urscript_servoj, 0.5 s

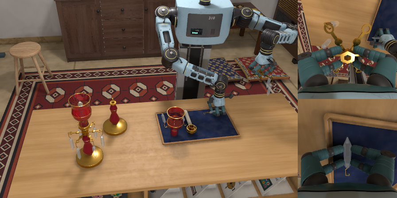R joints 60 -2 -93 67 63 -77 56, 423 72 -3, 0 -1 -100, 96 28 0, 12, tips 19 -14 108, 19 14 108, -19 14 108, -19 -14 108. L joints 59 68 -49 123 -94 107 -23, 396 278 249, 1 2 -100, 28 -96 -1, 21, tips 19 19 109, 19 -19 109, -19 -19 108, -19 19 109. Torso joints 680. Base. Camera 1699 -316 1118, -78 0 -62, 0 100 1
servoj([1.0533, -0.0286, -1.6164, 1.1633, 1.0943, -1.3524, 0.9753]) # right
rq_move(229) # right
set_thumb([0.019, -0.014, 0.108]) # right
set_index([0.019, 0.014, 0.108]) # right
set_middle([-0.019, 0.014, 0.108]) # right
set_ring([-0.019, -0.014, 0.108]) # right
servoj([1.0307, 1.1833, -0.8516, 2.1515, -1.6430, 1.8595, -0.4061]) # left
rq_move(206) # left
set_thumb([0.019, 0.019, 0.109]) # left
set_index([0.019, -0.019, 0.109]) # left
set_middle([-0.019, -0.019, 0.108]) # left
set_ring([-0.019, 0.019, 0.109]) # left
set_torso([0.680])
set_base([0.000, 0.000, 0.0000])

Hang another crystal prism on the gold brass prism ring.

servoj([1.0771, 0.0028, -1.6003, 1.2346, 1.1044, -1.3780, 0.9698]) # right
rq_move(255) # right
set_thumb([0.019, -0.013, 0.108]) # right
set_index([0.019, 0.011, 0.106]) # right
set_middle([-0.019, 0.010, 0.106]) # right
set_ring([-0.019, -0.010, 0.106]) # right
servoj([1.0324, 1.1835, -0.8507, 2.1541, -1.6419, 1.8618, -0.4037]) # left
rq_move(240) # left
set_thumb([0.019, 0.011, 0.105]) # left
set_index([0.019, -0.006, 0.100]) # left
set_middle([-0.019, -0.007, 0.101]) # left
set_ring([-0.019, 0.007, 0.101]) # left
set_base([0.000, 0.000, -0.0003])
